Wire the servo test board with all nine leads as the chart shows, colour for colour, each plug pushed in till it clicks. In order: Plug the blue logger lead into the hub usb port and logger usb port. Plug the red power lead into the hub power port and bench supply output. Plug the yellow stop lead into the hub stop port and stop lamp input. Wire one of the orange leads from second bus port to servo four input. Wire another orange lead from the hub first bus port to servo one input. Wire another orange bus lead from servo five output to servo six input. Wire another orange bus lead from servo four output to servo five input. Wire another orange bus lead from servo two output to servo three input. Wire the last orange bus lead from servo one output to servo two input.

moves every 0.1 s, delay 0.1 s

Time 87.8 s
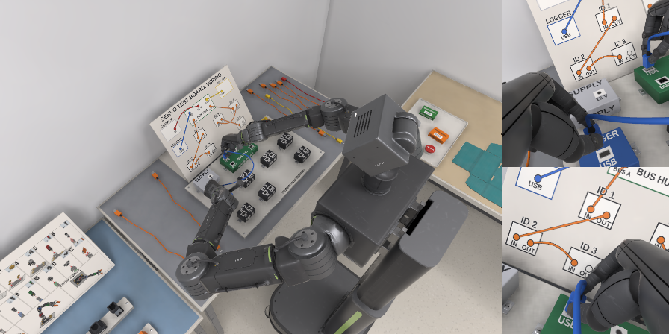C557 R470804464468591473426494568003t513527604i513546606m506538552r492536547l482535543e573741460 L468798418520591536579507439003t513472604i514452605m506462552r492464547l482465543e465736317

R502501499500506500500
R502501499500509500500
R502500499500510500500
R501500499500509500500
hold
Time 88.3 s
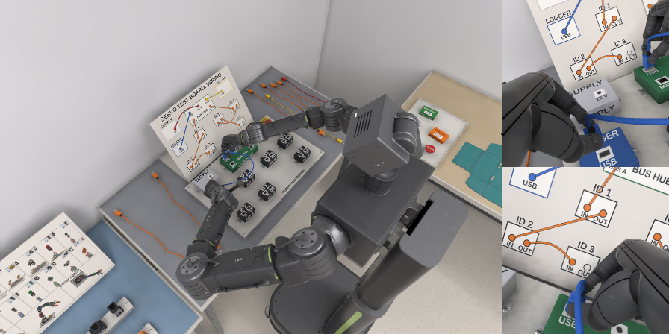C557 R470804464466591475431494572003t513527604i513546606m506538552r492536547l482535543e573742460 L468798418520591536579507439003t513472604i514452605m506462552r492464547l482465543e465736317

R501501500500500500500 Lt500482493
R501501500501495500500
R501501500501491500500
R501501500500490500500
R501501500500491500500 Lt503482493
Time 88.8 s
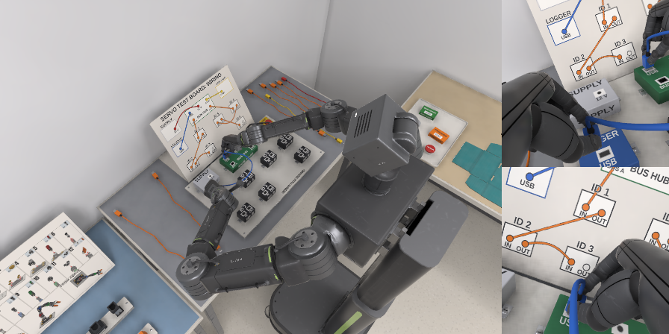C557 R470804464467591476431494572003t513527604i513546606m506538552r492536547l482535543e573742460 L468798418520591536579507439002t511472604i514452605m506462552r492464547l482465543e465736317

R501501500
R501501500500499500500
R501502500500503500500 Lt505482493
R502503500500506500500
R502504499
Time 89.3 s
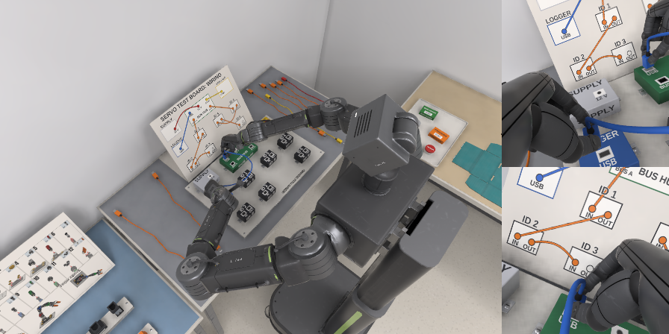C557 R470805464468591473427494568003t513527604i513546606m506538552r492536547l482535543e572741460 L468798418520591536579507439002t511472604i514452605m506462552r492464547l482465543e465736317

R501504499500504500500
hold
R501504500500501500500
hold
Rt500519493
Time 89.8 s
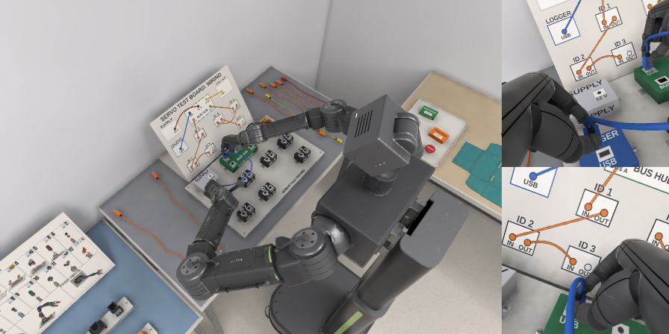C557 R470805464467591475430494571003t513527604i513546606m506538552r492536547l482535543e572742460 L468798418520591536579507439002t512472604i514452605m506462552r492464547l482465543e465736317

hold
hold
hold
hold
Rt501523491i504477489
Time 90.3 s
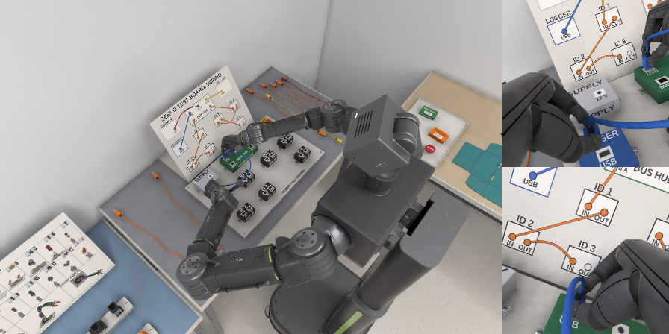C557 R470805464467591475430494571003t513527604i513546606m506538552r492536547l482535543e572743459 L468798418520591536579507439002t512472604i514452605m506462552r492464547l482465543e465736317

R502503499t503531484i507469481
Rt503533483i507468480
hold
R502504500i507467479 Lt505482493
R502505500
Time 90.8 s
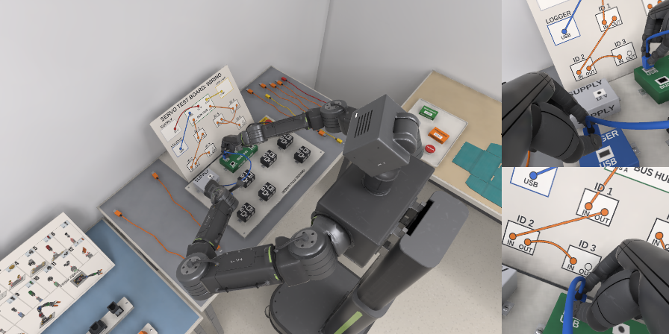C557 R470805464467591475430494571002t513528604i514547606m506538552r492536547l482535543e573743459 L468798418520591536579507439002t512472604i514452605m506462552r492464547l482465543e465736317

R502508500
R502509500
R502510500
R502510501
hold
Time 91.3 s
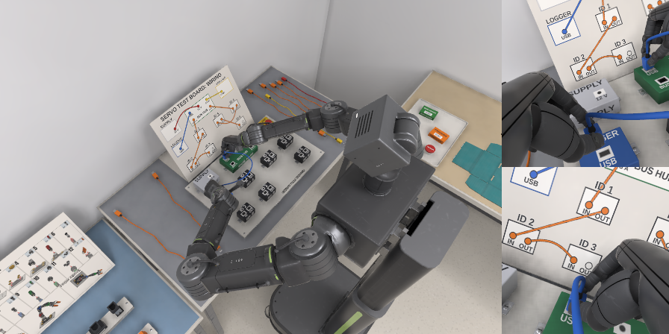C557 R470806464466591475430494571002t513528604i514547606m506538552r492536547l482535543e572743459 L468798418520591536579507439003t515472604i514452605m506462552r492464547l482465543e465736317

hold
hold
hold
R502505500t503526488i505472485 Lt501482493
R502504500t501511497i502489496
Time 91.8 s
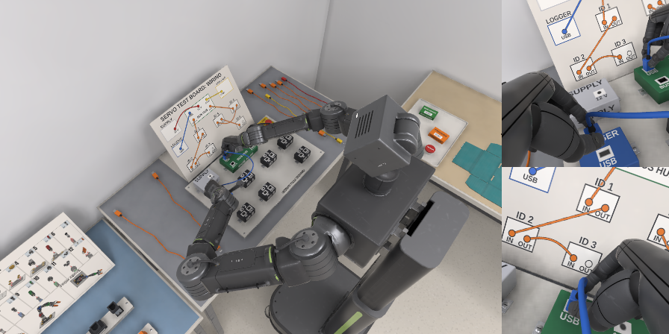C557 R470807464466591475430494571002t513528604i514547606m506538552r492536547l482535543e572743459 L468798418520591536579507439003t515472604i514452605m506462552r492464547l482465543e465736317

R502502500t500499500i500501500
R502500500
R503495502t499498500i499501500
R506488504t500498500i500501500
R511478508t500496500i499505499m500500501r500500501l500500501
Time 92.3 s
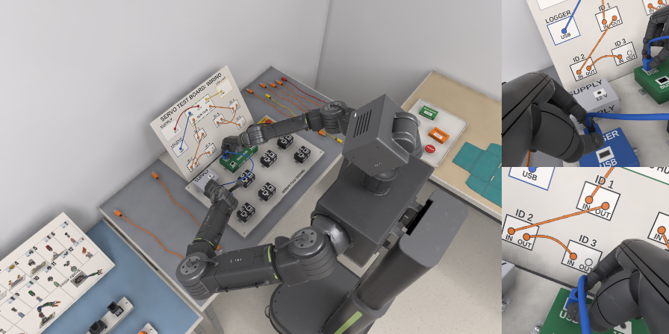C557 R470807465467591475430494571006t513525604i514549606m506538552r492536547l482535543e573744459 L468798418520591536579507439003t514472604i514452605m506462552r492464547l482465543e465736317

R515469511t500490500i499512499m500499504r500498503l500499503e515481518
R521462510t500493500i499510499m500499503r500499503l501497503
R527458505t500497500m500499506r500499505l500499503
R536462493i500502500m500500505r500499504l500500503
R543468479m499500505r500499504l500500503
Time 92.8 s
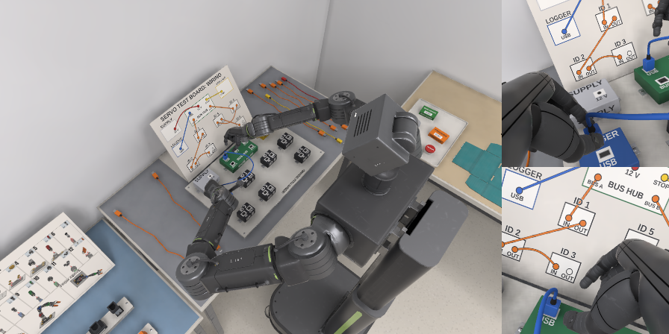C557 R476795468466591475430494572018t513517604i513560605m506537557r492535551l482533546e581737466 L468798418520591536579507439003t514472604i514452605m506462552r492464547l482465543e465736317

R550477465l501500503e543494513
R553482457e542497509
R551487457m500500501r500500501e538498506
R545489461
R533492471
